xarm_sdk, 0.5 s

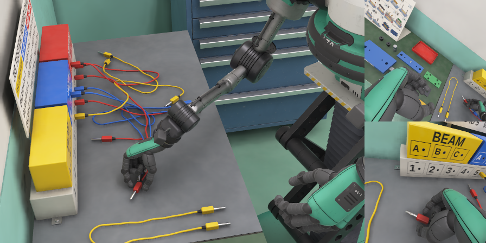R 563 -113 17, 24 29 -93, 72 -69 -3, 14, tips 15 26 124, 15 67 125, 6 44 74, -10 41 66, -21 39 59. L 421 304 318, 14 -81 -57, -81 -42 40, 25, tips 15 -26 124, 21 -67 126, 4 -67 125, -12 -68 122, -27 -69 109. Base. Camera 804 769 939, -30 -72 -62, -91 41 -3
right.set_servo_cartesian([562.9, -113.2, 16.9, -178.1, -21.8, 45.6])
right.set_gripper_position(124)
right.move_thumb(14.7, 26.3, 123.8)
right.move_index(14.9, 67.1, 125.0)
right.move_middle(6.4, 43.5, 74.1)
right.move_ring(-9.6, 40.6, 66.3)
right.move_little(-21.1, 39.4, 59.2)
left.set_servo_cartesian([421.5, 303.9, 318.2, 144.8, -46.2, -35.7])
left.set_gripper_position(224)
left.move_thumb(15.3, -26.4, 124.3)
left.move_index(21.0, -66.5, 125.6)
left.move_middle(4.1, -66.9, 125.4)
left.move_ring(-12.4, -67.6, 121.6)
left.move_little(-27.4, -69.4, 109.4)
base.move(0.0, 0.0, 0.0)

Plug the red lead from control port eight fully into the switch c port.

right.set_servo_cartesian([563.1, -112.7, 16.5, -178.1, -21.9, 45.6])
right.set_gripper_position(55)
right.move_thumb(14.8, 31.2, 123.9)
right.move_index(15.1, 60.2, 125.1)
right.move_middle(6.4, 43.6, 74.2)
right.move_ring(-9.7, 40.6, 66.3)
right.move_little(-20.9, 39.3, 59.3)
left.set_servo_cartesian([421.8, 303.9, 318.0, 144.8, -46.2, -35.7])
left.set_gripper_position(227)
left.move_middle(4.1, -67.3, 125.4)
left.move_ring(-12.4, -67.5, 121.7)
left.move_little(-27.3, -69.8, 109.4)
